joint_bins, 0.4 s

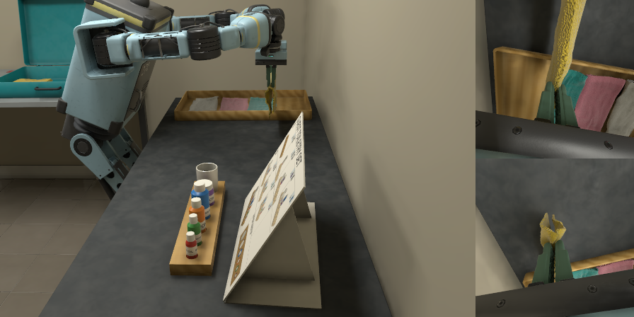R joints 119 18 -90 72 -86 94 -34, 583 -97 205, -1 0 -100, -100 3 1, 4. L joints 114 17 -80 71 87 -99 -38, 588 94 206, 0 -1 -100, -100 3 0, 4. Torso joints 431. Base. Camera 594 -1735 624, -8 91 -40, 100 7 -2

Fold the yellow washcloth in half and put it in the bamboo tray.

128 127 128 127 128 128 128 7 128 129 128 128 128 128 127 3 128 129 146 132
